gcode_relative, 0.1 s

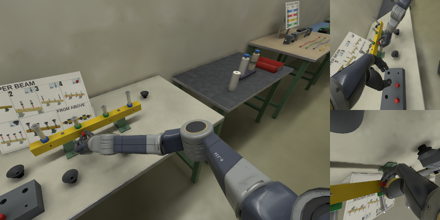R 675 181 90, 94 35 0, -21 55 -81, 10, tips 15 34 124, 23 59 125, 7 59 125, -10 43 56, -22 42 51. L 418 380 193, -1 0 -100, -77 64 0, 28, tips 15 -25 124, 23 -68 126, 6 -68 125, -10 -40 66, -22 -40 59. Base. Head -17 39. Camera 115 -23 625, 74 -23 -63, -29 -96 0

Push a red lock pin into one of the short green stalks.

T1 G91 G1 X2.0 Y1.6 Z0.0 A0.0 B0.0 C0.0 S0.0
T2 G91 G1 X0.0 Y0.0 Z0.0 A0.0 B0.0 C0.0 S28.9
